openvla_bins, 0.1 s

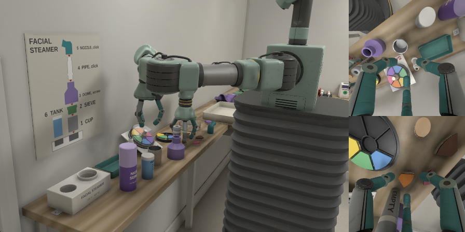R 42 98 1351, -4 96 28, 88 16 -45, 60, tips 0 -38 147, 33 19 146, -33 19 146. L -105 21 1119, -4 96 27, -44 23 -87, 48, tips 0 32 146, 28 -16 146, -27 -16 146. Base. Camera 502, 4 -96 -28

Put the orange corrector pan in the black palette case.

128 133 129 128 128 128 92 128 128 128 128 128 128 128 128 128 128 128 128 128 128 128 86 128 128 128 128 128 128 128 128 128 128 128 128
